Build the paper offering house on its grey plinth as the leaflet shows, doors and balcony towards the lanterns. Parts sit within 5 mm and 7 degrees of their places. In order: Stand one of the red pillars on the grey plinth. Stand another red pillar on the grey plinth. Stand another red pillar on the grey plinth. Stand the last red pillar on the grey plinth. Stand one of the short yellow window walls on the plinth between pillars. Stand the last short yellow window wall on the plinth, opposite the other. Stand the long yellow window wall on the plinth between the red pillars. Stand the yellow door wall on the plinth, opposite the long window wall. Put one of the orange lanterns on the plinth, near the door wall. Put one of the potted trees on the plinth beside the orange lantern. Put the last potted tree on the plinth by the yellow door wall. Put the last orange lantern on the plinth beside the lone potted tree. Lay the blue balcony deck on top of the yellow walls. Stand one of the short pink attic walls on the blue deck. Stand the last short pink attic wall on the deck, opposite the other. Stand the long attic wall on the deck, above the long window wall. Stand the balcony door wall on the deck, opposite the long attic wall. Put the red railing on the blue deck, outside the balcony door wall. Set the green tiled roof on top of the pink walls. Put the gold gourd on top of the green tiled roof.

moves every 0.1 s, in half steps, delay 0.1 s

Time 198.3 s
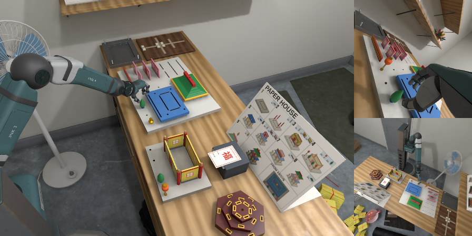C546 R464707485514597520554476580036t515521625i524571625m506572626e407605394

hold
R499500501500500500500
R500500500500500500500
R500502500
R499516499
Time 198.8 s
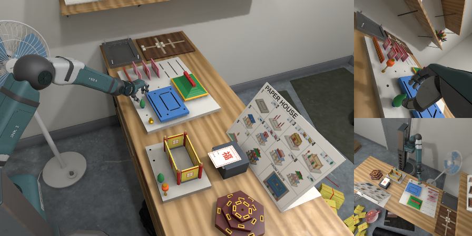C546 R464707486514597520554475581036t515521625i524571625m506572626e407606394

R499530499
R500542500
R500546500
R500542500
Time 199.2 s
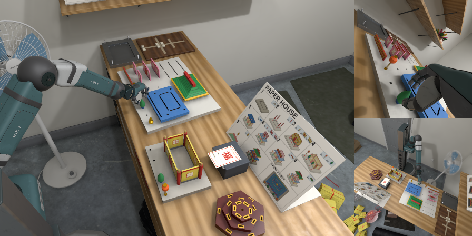C546 R463714486514597520554476581036t515521625i524571625m506572626e408610397

R500530500
R500516500
hold
hold
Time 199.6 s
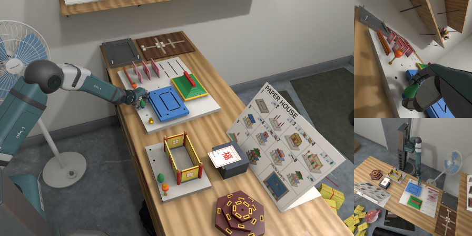C546 R464720486514597520554475580036t515521625i524571625m506572626e409613398

Rt500507500i500495500m500495500
hold
Rt500506500i500495500m500494500
Rt500506500i500495500m500494500
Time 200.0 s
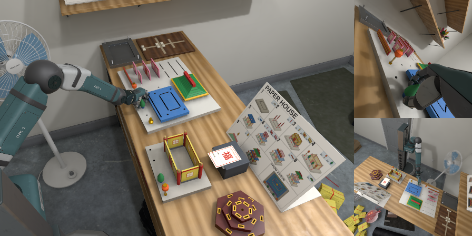C546 R464720486514597520554475580025t515527625i524567625m506567626e409613398

Rt500502500i500495500m500495500
Rt500504499i499499500m500499499
Rt501508497i499499499m500498498
Rt501509497i499499499
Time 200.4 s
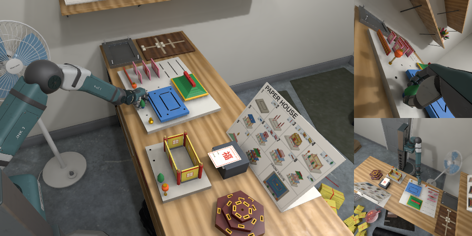C546 R463720486514597520554475581022t515529625i524565626m506566625e409613398

Rt500509498i500496499m500495499
Ri500495499
hold
Ri499496499m500495498
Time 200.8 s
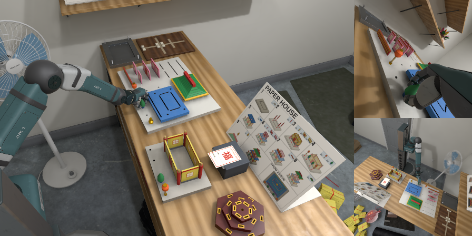C546 R463720486514597520554475580021t515529624i524565625m506565626e409613398

hold
R500496500
R500484500
R500470494
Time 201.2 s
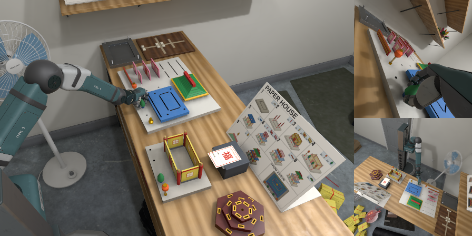C546 R463718486514597520554475581021t515529625i524565625m506565625e409612398

R500464466500504500500
R502468436500506500500
R502480411500510500500
R503490393500512500500
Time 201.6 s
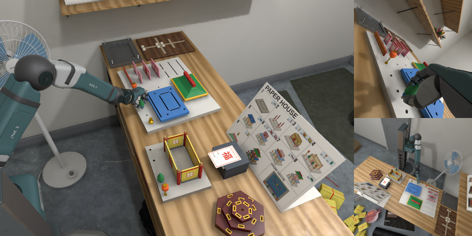C546 R464712474515597520557475578021t515529625i524565625m506565625e407603391

R503496387500512500500
R507498385499514499500
R510500385497516500500
R513500385499516501500
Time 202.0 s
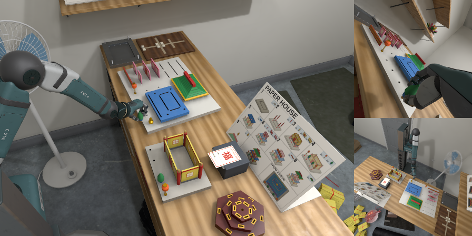C546 R464711450517597519565475572021t515529625i524565625m506565625e407594380

R519500385499518501500
R524500386499520501500
R534500387497522500500
R544500391499524499500
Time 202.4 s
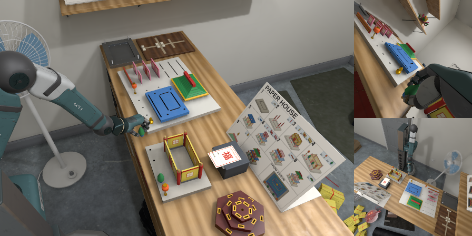C546 R469711426519597516575475562021t515529625i524564625m506565625e408589371

R553502397499524499500
R558506405499524499500
R548516427499518501500
R533522451499512501500
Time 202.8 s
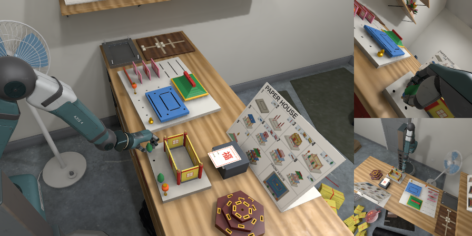C546 R479713408521597513583475549021t515529625i524564625m506565625e412589364

R517516475499506499500
hold
R501500496
hold
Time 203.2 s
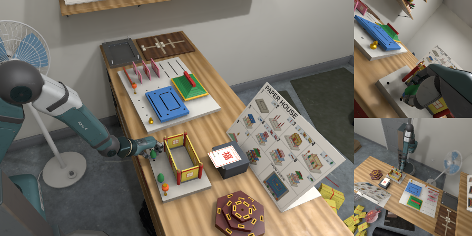C546 R481715404522597512585475547021t515529625i524564625m506565625e415591364

hold
hold
R500500500499500501500
R500502500497500503500
R500502500496500504500
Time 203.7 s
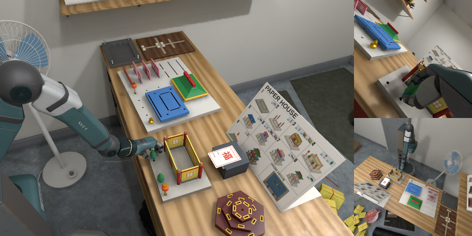C546 R481715404521597511585476547021t515529625i524564625m506565625e415591363

R501502501496500504500
R501504501
R500506500
R500508500500500500500
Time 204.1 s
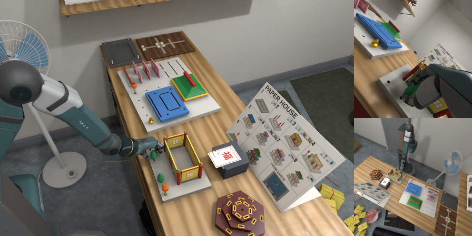C546 R481716404519598509585479548021t515529625i524564625m506565625e415591364

R500508500
hold
hold
hold
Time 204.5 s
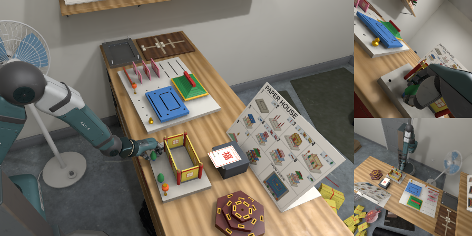C546 R481717404519598509585479548021t515529625i524564625m506565625e416592364

R500508500
R500518500t499509498m500497499
R500514500
hold
hold
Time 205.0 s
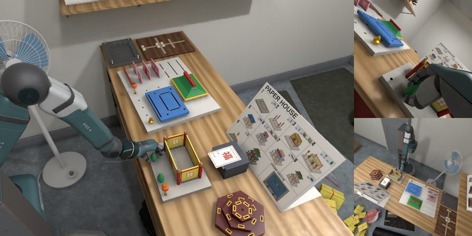C546 R481719404519598509585479548021t515529625i524565625m506565625e417593365

hold
Rt500506498i500498499
Rt500502500i500499500m500499500
Rt500499500i500501500m500501500
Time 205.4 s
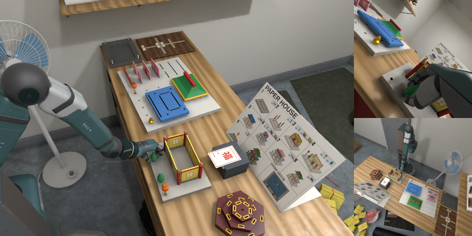C546 R481719404519598509585479548022t515528625i524565625m506566626e417593365

Rt500497500i500503500m500503500
Rt500495500i500505500m500505500
Rt500492500i500507500m500507500
Rt500495500i500504500m500504500
Rm500501500
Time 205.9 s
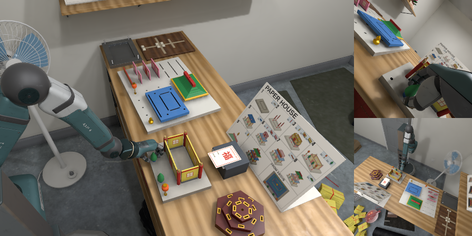C546 R481719404519598509585479548034t514522625i524571625m506572626e417593365

R500496500t501500500
R500480500
R499458501
R497434506500498500500
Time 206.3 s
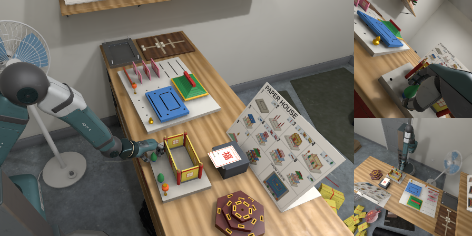C546 R481716404519598509585479548035t515521625i524572625m506572626e414590363

R494420520500496500500t500502499m500499499
R486434554500488500500t500501500i500499500m500499500
R477458585500482500500t500501500
R473480603500478500500
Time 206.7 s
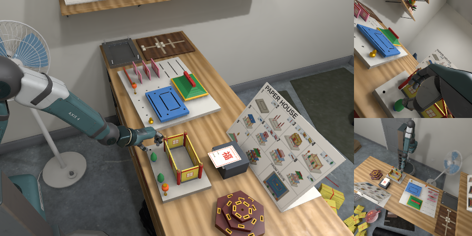C546 R479702412519598511582478553034t515523624i524571625m506571625e405584362

R470492609501478499500
R469498610503480500500
R467500612503480500500
R466500613501480499500
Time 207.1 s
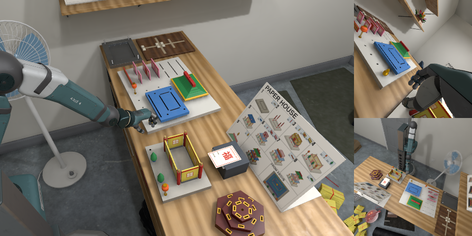C546 R473700434517598514573478565033t515523624i524571625m506571626e404587370

R466500613501480499500
R467500612503482500500
R467502612503484500500
R466500610503484500500
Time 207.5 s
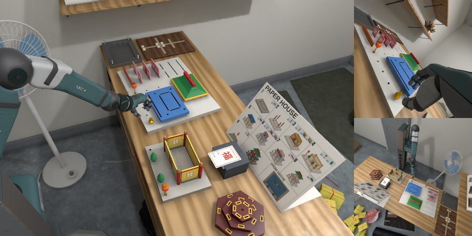C546 R467700458515597517563477574033t515523624i524571625m506571626e404593380

R466500610503484500500
R467500609503484500500
R469500610503486500500
R469500610503486500500
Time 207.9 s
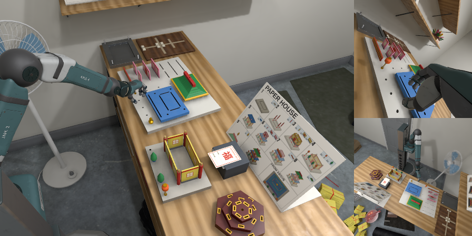C546 R460700481513597519554477581033t515523624i524571625m506571626e403600391

R467500609503486500500
R469504607503488500500
R470510600503490500500
R477518576503492500500
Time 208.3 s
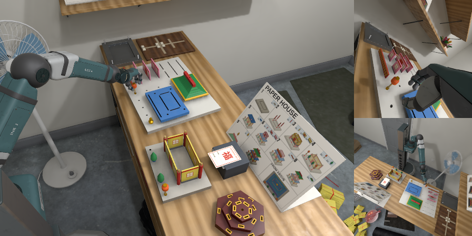C546 R454701504511597521546476586033t515523624i524571625m506571626e402612402

R484520549501494499500
R493514524
hold
hold
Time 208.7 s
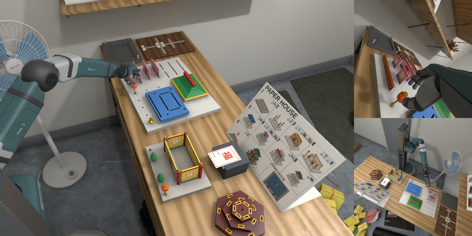C546 R452704513511597521543476587033t515523624i524571625m506571626e402618406

hold
R500518500
R500534500
R500540500
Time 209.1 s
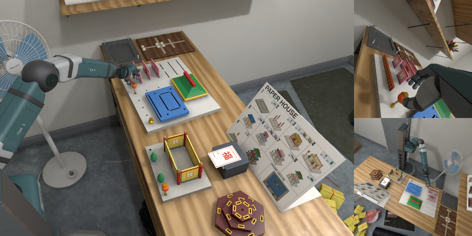C546 R451706513511597522543476587033t515523624i524571625m506571626e403619406

R500532500
R499518499
R500506500
hold
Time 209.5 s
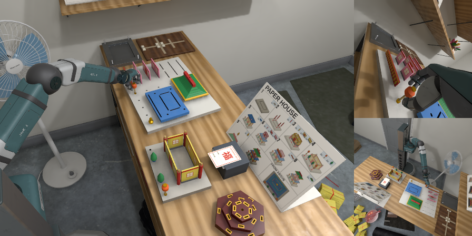C546 R451712513511597522543476587033t515523624i524571625m506571626e403622408

Rt500505500i500495500m500495500
Ri500491500
Rt500505500i500496500m500494500
Rt500505500i500495500m500494500
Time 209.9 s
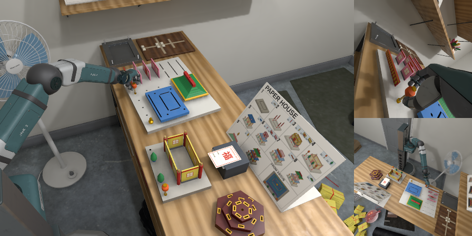C546 R451712513511597522543475587024t515527625i524565625m506567626e403622408

Rt500505500
Rt500503499i499498500m500499499
Rt500507498i499498499m500498498
hold
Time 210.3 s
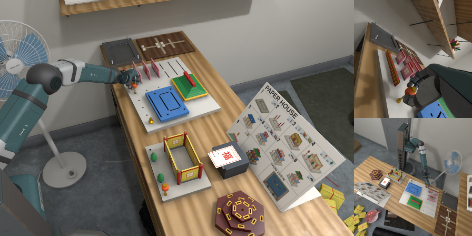C546 R451712513511597522543475587021t516528625i524563626m506565626e403622408

Ri500497499m500496498
Rm500495499
hold
Rm500496499
hold
R499498499
R499484499
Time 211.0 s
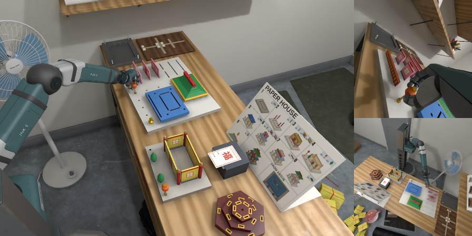C546 R451712513511597522543476587019t515529624i524563625m506564626e403622407

R503468494
R509464469500504500500
R516470436500506500500
R523478412500510500500
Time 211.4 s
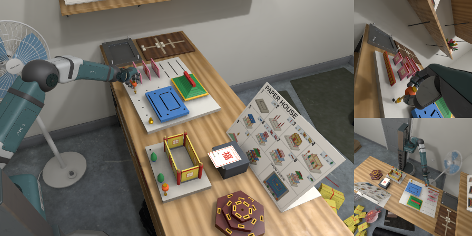C546 R453705506512597522545475586019t515529624i524563625m506564625e403614403

R527490397499512501500t500507499i499497500
R530498391499514501500t500508498
R533500388499514501500t500509498i499496499m500495498
R531498387499514501500
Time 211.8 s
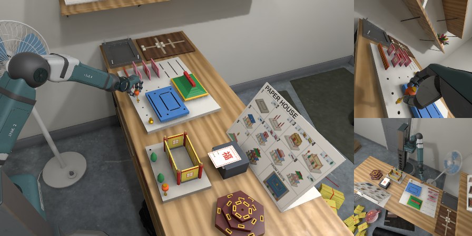C546 R459704484513597521553475581019t515529625i524563626m506564625e404602392

R531498387497514500500
R533500388499516499500
R533500388500518500500
R531500387499518501500
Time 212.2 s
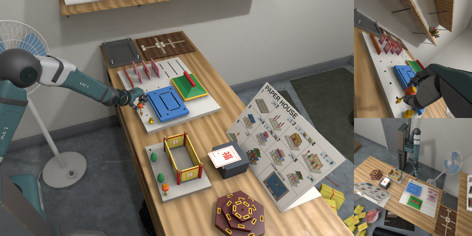C546 R465704460516597520562475574019t515529625i524562625m506564625e405594381

R533500386497518500500
R534500387497520500500
R534502387499520501500
R533504388499520501500
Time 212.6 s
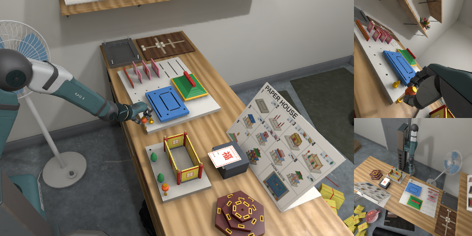C546 R471704437518597517572476565019t515529625i524562625m506564625e405588371

R530508394497520500500
R524516417497516500500
R519520445500512500500
R511516472t500507498i500497499m500497499
